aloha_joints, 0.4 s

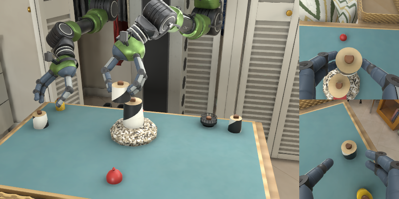R joints 0 -22 111 46 -51 64, 486 -173 81, 70 -10 -71, -14 -99 0, 62, tips 0 -40 146, 12 39 147, -12 39 147. L joints -14 -12 120 30 -61 88, 526 93 175, 69 7 -72, 8 -100 -2, 41, tips 0 29 145, 12 -29 147, -12 -30 147. Torso joints 674. Base. Camera 1209 408 499, -85 -29 -43, -32 95 0
[-0.245, -0.212, 2.100, 0.520, -1.057, 1.536, 0.32, 0.000, 0.029, 0.145, 0.012, -0.029, 0.147, -0.012, -0.030, 0.147, 0.000, -0.377, 1.942, 0.805, -0.890, 1.116, 0.49, 0.000, -0.040, 0.146, 0.012, 0.039, 0.147, -0.012, 0.039, 0.147, 0.674, 0.000, 0.000, 0.000]

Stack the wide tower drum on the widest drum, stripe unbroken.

[-0.229, -0.288, 2.155, 0.552, -1.048, 1.502, 0.21, 0.000, 0.007, 0.138, 0.012, -0.011, 0.142, -0.012, -0.011, 0.142, 0.000, -0.378, 1.943, 0.805, -0.889, 1.116, 0.49, 0.000, -0.040, 0.146, 0.012, 0.039, 0.147, -0.012, 0.039, 0.147, 0.674, 0.000, 0.000, 0.000]
